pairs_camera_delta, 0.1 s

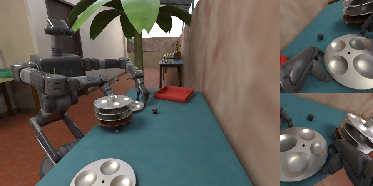R -146 107 994, 20 89 40, 57 23 -79, 49, tips 12 3 124, 14 91 125, 6 44 73, -10 40 64, -22 39 58. L 6 72 1092, -14 97 18, -57 -23 79, 54, tips 11 -1 124, 13 -97 125, 6 -44 72, -10 -41 65, -22 -39 58. Base. Camera 407, -3 -95 -30

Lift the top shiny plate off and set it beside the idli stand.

R: position x=+1 y=+0 z=+1 rotation rx=+0.0 ry=+0.0 rz=+0.0 grip=-2 thumb thumb_x=+4 thumb_y=+2 thumb_z=+0 index index_x=+1 index_y=-1 index_z=+0 middle middle_x=+0 middle_y=+0 middle_z=+0 ring ring_x=+0 ring_y=+0 ring_z=+0 little little_x=+0 little_y=+0 little_z=+0 | L: position x=-2 y=+1 z=-1 rotation rx=-0.1 ry=+0.1 rz=+0.1 grip=-2 thumb thumb_x=+3 thumb_y=-1 thumb_z=+0 index index_x=+1 index_y=+2 index_z=+1 middle middle_x=+0 middle_y=+0 middle_z=+0 ring ring_x=+0 ring_y=+0 ring_z=+0 little little_x=+0 little_y=+1 little_z=+0 | base forward=+0 left=+0 turn_left=+0.0
